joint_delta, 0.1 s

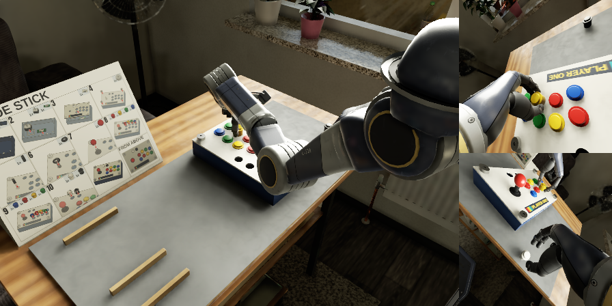R joints 33 -23 -7 124 22 -76 -45, 300 -224 75, 0 0 -100, 95 31 -1, 39, tips 15 19 124, 24 73 126, 6 74 125, -10 40 66, -21 39 59. L joints -16 47 -7 44 32 -65 -48, 569 -63 78, 0 0 -100, -45 90 0, 23, tips 15 -28 124, 24 -66 125, 7 -66 124, -10 -43 56, -22 -42 51. Torso joints 684. Base. Camera -35 630 715, 53 -58 -62, -73 -68 2

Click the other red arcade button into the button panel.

R446501539495507512518499t500500500i500499500m500500500r500501499l501500500 L500501500499500501500485t501492498i499504499m500503499r500500500l501501501 B500500500
